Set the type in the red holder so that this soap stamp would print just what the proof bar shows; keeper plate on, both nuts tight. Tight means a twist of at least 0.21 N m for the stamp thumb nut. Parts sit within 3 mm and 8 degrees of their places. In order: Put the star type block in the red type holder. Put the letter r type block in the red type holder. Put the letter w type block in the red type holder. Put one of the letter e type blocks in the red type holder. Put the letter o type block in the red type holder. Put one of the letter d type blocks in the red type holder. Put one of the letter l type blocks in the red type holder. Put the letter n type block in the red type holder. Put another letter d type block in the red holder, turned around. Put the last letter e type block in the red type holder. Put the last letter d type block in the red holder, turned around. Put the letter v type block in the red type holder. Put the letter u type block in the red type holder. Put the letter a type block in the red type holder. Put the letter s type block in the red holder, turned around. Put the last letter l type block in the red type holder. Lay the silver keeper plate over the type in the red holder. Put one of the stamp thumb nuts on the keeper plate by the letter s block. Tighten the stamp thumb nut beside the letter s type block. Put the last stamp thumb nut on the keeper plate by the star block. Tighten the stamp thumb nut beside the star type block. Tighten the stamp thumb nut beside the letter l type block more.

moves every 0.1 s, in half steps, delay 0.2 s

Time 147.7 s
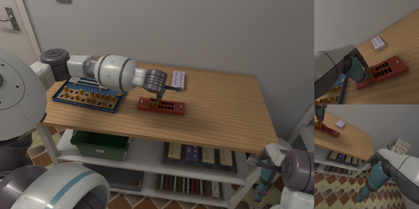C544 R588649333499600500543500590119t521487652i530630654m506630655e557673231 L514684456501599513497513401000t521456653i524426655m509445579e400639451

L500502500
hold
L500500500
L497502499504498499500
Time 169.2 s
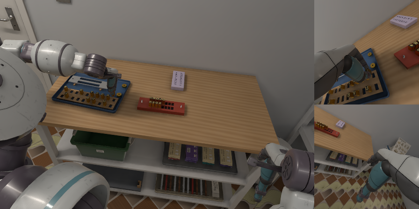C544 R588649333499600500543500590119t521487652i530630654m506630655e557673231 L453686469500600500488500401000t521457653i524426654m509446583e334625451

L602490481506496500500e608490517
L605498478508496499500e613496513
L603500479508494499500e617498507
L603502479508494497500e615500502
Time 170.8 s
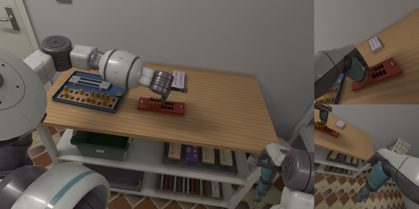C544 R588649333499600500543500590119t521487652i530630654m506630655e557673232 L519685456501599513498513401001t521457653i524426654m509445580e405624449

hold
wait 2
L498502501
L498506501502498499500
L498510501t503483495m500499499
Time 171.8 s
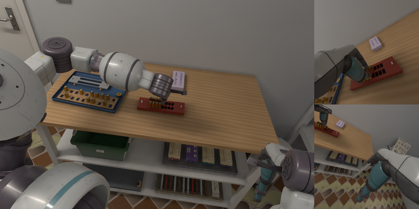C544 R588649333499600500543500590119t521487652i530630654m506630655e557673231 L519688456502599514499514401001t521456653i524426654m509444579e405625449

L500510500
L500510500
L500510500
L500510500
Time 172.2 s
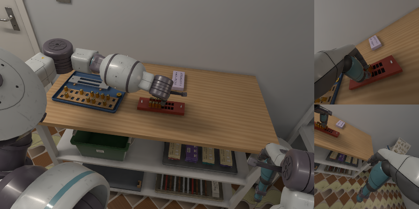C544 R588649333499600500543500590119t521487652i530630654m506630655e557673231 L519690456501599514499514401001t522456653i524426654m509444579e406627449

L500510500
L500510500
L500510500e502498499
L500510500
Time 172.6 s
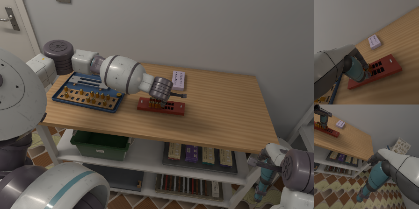C544 R588649333499600500543500590119t521487652i530630654m506630655e557673231 L519692456501599514499514401001t522456653i524426654m509444579e406628449

L500510500
L500512500
L500512500
L500508500
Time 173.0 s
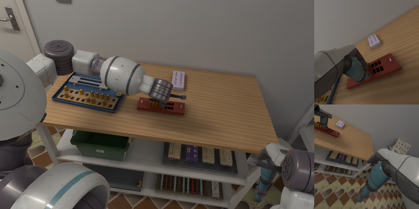C544 R588649333499600500543500590119t521487652i530630654m506630655e557673231 L519694456501599514499514401001t522456653i524426654m509444579e406628449

hold
hold
Lt502492498i501508498
Lt500501500i500501500
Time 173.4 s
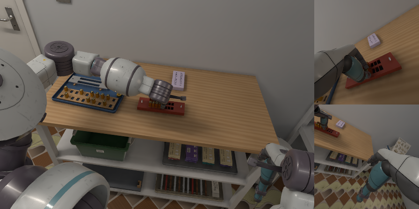C544 R588649333499600500543500590119t521487652i530630654m506630655e557673231 L519695456502599514499514401001t522456653i524426654m509444579e406629449

Li500499500
Lt500501500
Li500499500
Lt500501500
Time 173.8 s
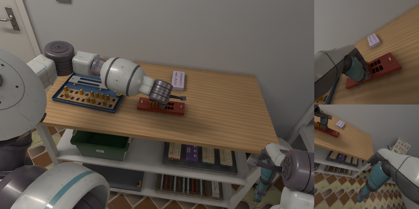C544 R588649333499600500543500590119t521487652i530630654m506630655e557673231 L519695456502599514499514401004t521458653i524424655m509444579e406629449

Lt500502500i500498500
hold
hold
hold
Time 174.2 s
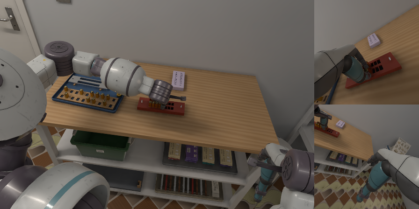C544 R588649333499600500543500590119t521487652i530630654m506630655e557673231 L519695456501599514499514401006t521460653i524423655m509444579e406629449

L500498500i499499499
L500490500
L500482500
L500474500
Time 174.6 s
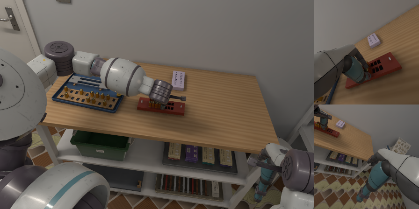C544 R588649333499600500543500590119t521487652i530630654m506630655e557673231 L519695456501599514499514401007t521460653i524422654m509444579e406629449

L494470500500502500500i500501501m500500501
L486468503500508500500t500502500m500499504e473474507
L470472506500520500500m500502508
L457480509498536501500m500502510
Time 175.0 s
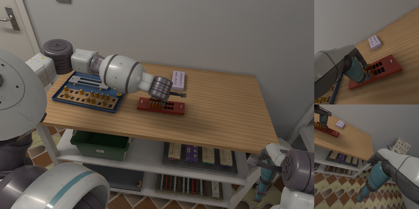C544 R588649333499600500543500590119t521487652i530630654m506630655e557673231 L518690456502599514498514401007t521460653i523422655m509444579e405627449

L441490512496550501500m500501506
L433494515496562499500m499499504e360492524
L431496516496568499500m499500503e349492517
L435496514496572499500m500500503e350496508
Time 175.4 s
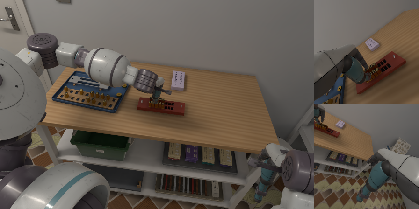C544 R588649333499600500543500590119t521487652i530630654m506630655e557673231 L509686458504599512471513405007t521462653i523423655m509445589e390624453

L439498513496572499500m500500502e362502500
L441500512496570501500m500500502e379504494
L443502512496570501500e392500489
L447500512496572501500e411490487
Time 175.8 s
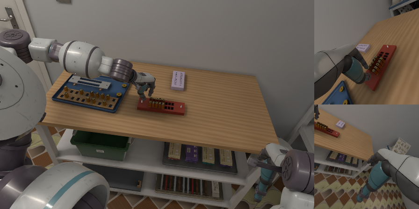C544 R588649333499600500543500590119t521487652i530630654m506630655e557673231 L496686461508599508429511430008t521462653i524423655m508445592e361622456

L452498513496568499500e430482487
L456498513496562499500e447490489
L460500512498558501500e461510492
L460498512498558501500e473516495
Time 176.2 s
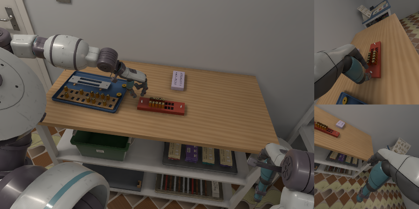C544 R588649333499600500543500590119t521487652i530630654m506630655e557673231 L486686463508600503405508471007t521462653i524423655m508446593e343620453

L459500510499558503500e480524497
L457498511499562503500e494534500
L455502510499566503500e503544503
L451502511499570504500e515542505
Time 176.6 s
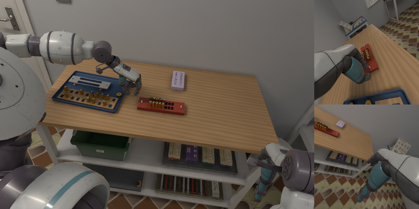C544 R588649333499600500543500590119t521487652i530630654m506630655e557673231 L477686465507600500401507511007t521462653i524423655m508446593e337622452

L451502511499570504500e524532507
L451500511499572504500e532520508
L449502512499572504500e537514508
L448502510502572506500e541508509
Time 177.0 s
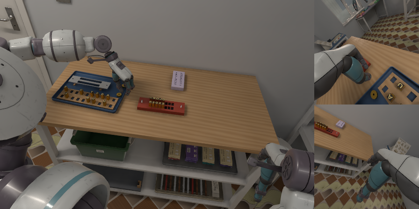C544 R588649333499600500543500590119t521487652i530630654m506630655e557673231 L467686467505600498417505556007t521462653i524423655m508445593e338630453

L445502511502570506500e539504508
L443502512502570506500e536498506
L439504513503570503500e530496506
L438508511503568503500e525496506
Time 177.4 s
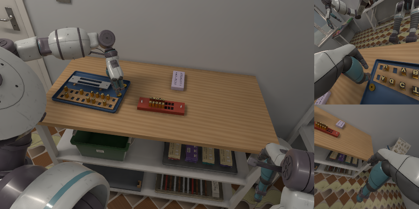C544 R588649333499600500543500590119t521487652i530630654m506630655e557673231 L456686469502600498454503589007t521462653i524423655m508445593e344632454

L436512512503564503500e514498504
L443516512503554503500e507500502
L450524509501540504500e500504500
L466528506501522504500
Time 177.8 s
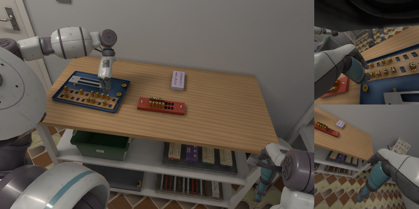C544 R588649333499600500543500590119t521487652i530630654m506630655e557673231 L443688472502600499498501600007t521462653i524423655m508445593e346632454

L484528503501510504500
L496520501
hold
hold
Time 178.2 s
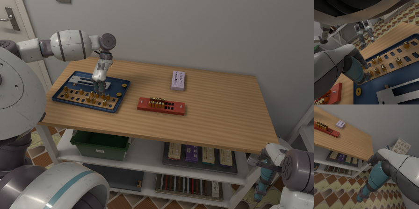C544 R588649333499600500543500590119t521487652i530630654m506630655e557673231 L437693473501600500513500599007t521462653i524423655m508445593e345634454

hold
L500510500t500502500i499498500
L502518499t500503500i499496500
L502522499
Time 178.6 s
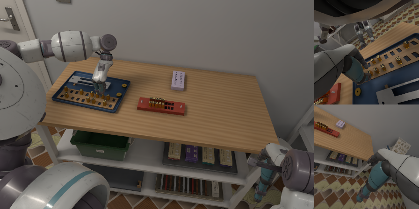C544 R588649333499600500543500590119t521487652i530630654m506630655e557673231 L437693473500600500513500599007t521462653i524423655m508445593e346634454

L500518500
L500512500i500499500
hold
hold
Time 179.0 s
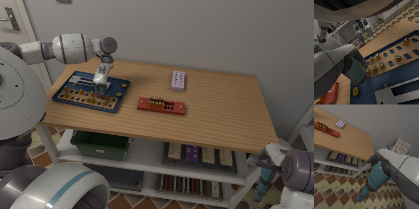C544 R588649333499600500543500590119t521487652i530630654m506630655e557673231 L438698473500600500513500599012t521465653i523419655m508445593e346636454

hold
Lt500496500i500503500
Lt500495500i500505500
Lt500495500
Lt500496500i501505500
Lt500496500i501505500
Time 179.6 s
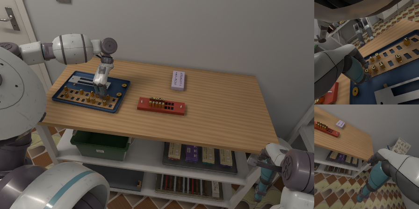C544 R588649333499600500543500590119t521487652i530630654m506630655e557673231 L438698473500600500513500599008t521462653i523421655m508445593e346636454

Lt500496500i501505500
Lt500497499i500503499
Lt501491497i501509497m500500497
Lt502484494i503515494m500501496
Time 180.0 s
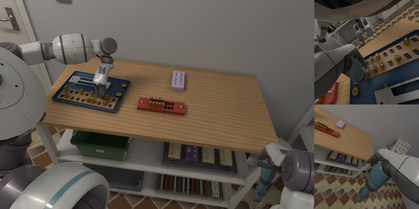C544 R588649333499600500543500590119t521487652i530630654m506630655e557673231 L438698473500600500513500599003t521459654i524426656m508445593e346636454

Lt502483494i503517494
Lt502483495i503517494m500500496
Lm500500496
L500498500m500500496
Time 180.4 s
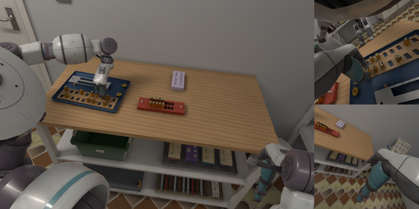C544 R588649333499600500543500590119t521487652i530630654m506630655e557673231 L438698473500600500513500599000t521457653i525427655m508446590e346636454

L500492500m500500496
L500486500
L500478500m500500496
L500472500e498482501
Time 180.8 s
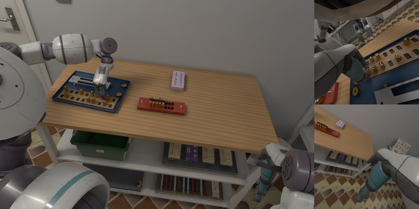C544 R588649333499600500543500590119t521487652i530630654m506630655e557673231 L438697473500600500513500599000t521457653i525427655m508446585e346636454

L500464500m500500497e498478501
L502458499500494500500m500499497e496480499
L504454499498486501500e493482498
L516456498498472501500e496482499
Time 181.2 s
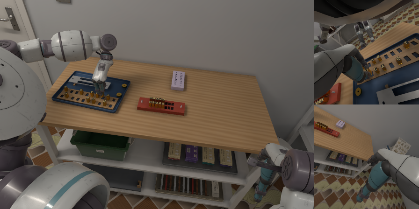C544 R588649333499600500543500590119t521487652i530630654m506630655e557673231 L438692473500600500513500599000t521457653i525427655m508446581e346633454

L537464497500458500500e496486499
L557474495500446500500e500492500
L570484494500434500500e500496500
L574490493499428498500e489498498
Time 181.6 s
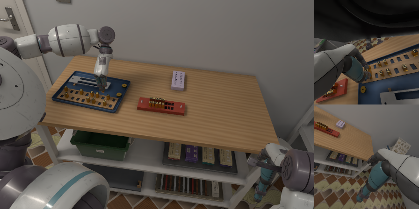C544 R588649333499600500543500590119t521487652i530630654m506630655e557673231 L441683473500600500494500600001t521457653i525427655m508445579e345630454

L569498492499424498500e480498497
L566500494499424498500e477496495
L566498496501424497500e472490493
L564498494501424496500e475486494
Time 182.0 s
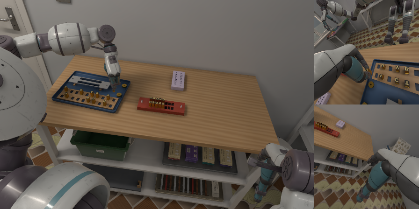C544 R588649333499600500543500590119t521487652i530630654m506630655e557673231 L455681471498600500448499586001t521457653i525427655m508445579e344629454

L561500493501424496500e482480496
L561500493501424496500e488470496
L561500493501424497500e494458496
L557500495501426497500t504483494m500499500e505446496
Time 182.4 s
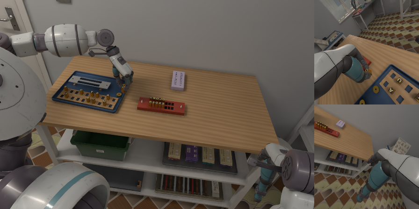C544 R588649333499600500543500590119t521487652i530630654m506630655e557673231 L468681470498600499412499547001t521457653i525427655m508445579e341625453

L555500493503432497500e518434498
L551500495503436497500e530430496
L549500495501438497500
L551500495502438499500e547472502
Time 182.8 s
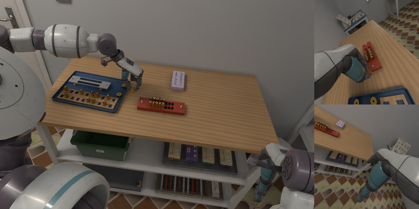C544 R588649333499600500543500590119t521487652i530630654m506630655e557673231 L480681469499600499400499498001t522457653i525427655m508444579e344614453

L555500493502434499500e558506509
L560502496502428499500
L564500496502424499500
L569502492504424501500
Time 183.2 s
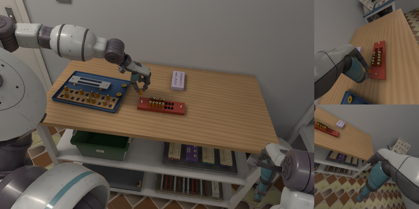C544 R588649333499600500543500590119t521487652i530630654m506630655e557673231 L491681468499600498411499455001t522457653i525427655m508444579e353608453

L573502491505424502500e631482492
L576502492503424503500e643482484
L575502495503428501500e643490477
L572504494503436501500e634496472
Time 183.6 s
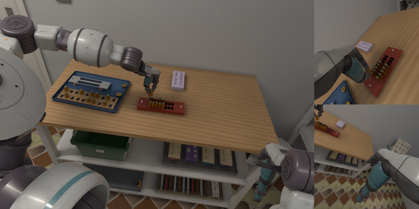C544 R588649333499600500543500590119t521487652i530630654m506630655e557673231 L504681467500600499446499416001t522457653i525427655m508444579e375607453

L563510493503450503500e619506471
L557514493503462503500e596512472
L541516496503476501500e569514480
L523518498e538512489
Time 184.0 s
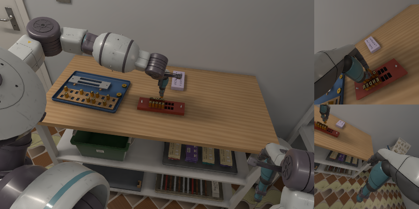C544 R588649333499600500543500590119t521487652i530630654m506630655e557673231 L519682465500600499488499401001t522457653i525427655m508444579e400606448

L507514502e511506496
hold
hold
hold
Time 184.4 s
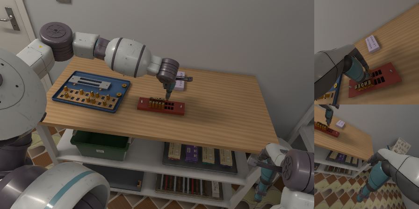C544 R588649333499600500543500590119t521487652i530630654m506630655e557673231 L524686465500600500498500400001t522457653i525427655m508444579e410608445

hold
L498504501504500499500
L496508501508498497500
L496510501
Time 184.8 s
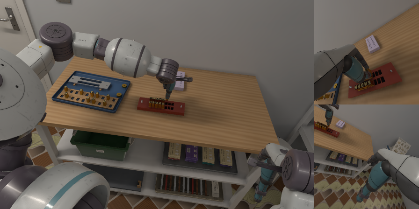C544 R588649333499600500543500590119t521487652i530630654m506630655e557673231 L524686465500600500498500400001t522457653i525427655m508444579e410608445

L500510500
L500512500
L500512500
L500510500
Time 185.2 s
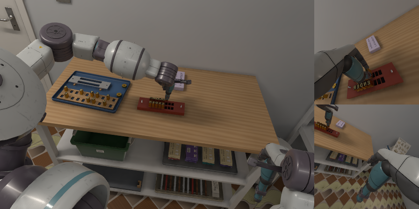C544 R588649333499600500543500590119t521487652i530630654m506630655e557673231 L524688465501600503499503400001t522457653i525427655m508444579e409609446

L500508500
L500510500
L500512500
L500512500
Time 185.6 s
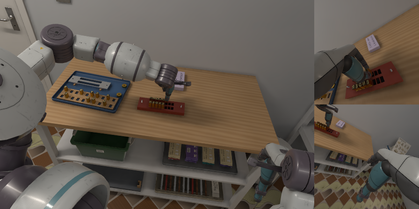C544 R588649333499600500543500590119t521487652i530630654m506630655e557673231 L524690465501600503499503400001t522457653i525427655m508444579e410610446

L500510500
L500506500
hold
hold
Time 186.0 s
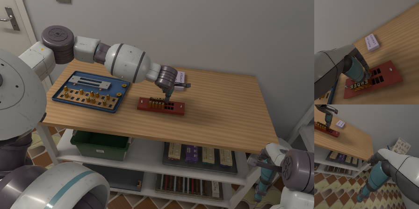C544 R588649333499600500543500590119t521487652i530630654m506630655e557673231 L524692465501600503499503400001t522457653i525427655m508444579e410612446

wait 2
L499500498
L499504498
L500508500
L500510500e504500499
L500510500e506498498
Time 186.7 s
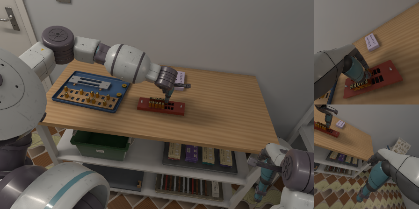C544 R588649333499600500543500590119t521487652i530630654m506630655e557673231 L524693465501600503499503400001t522457653i525427655m508444579e410612446

L500510500
L500512500
hold
L500502500
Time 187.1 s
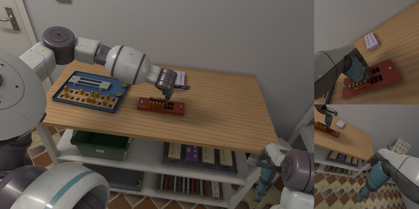C544 R588649333499600500543500590119t521487652i530630654m506630655e557673231 L524695465501600503499503400001t522457653i525427655m508444579e410613446

L500500500
hold
hold
hold
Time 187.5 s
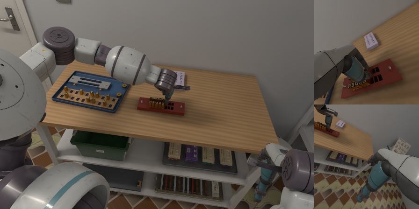C544 R588649333499600500543500590119t521487652i530630654m506630655e557673231 L524695465501600503499503400001t522457653i525427655m508444579e410613446

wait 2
Lt502490498i501511497
Lt500498500i500502500
Lt500501500i500499500
hold
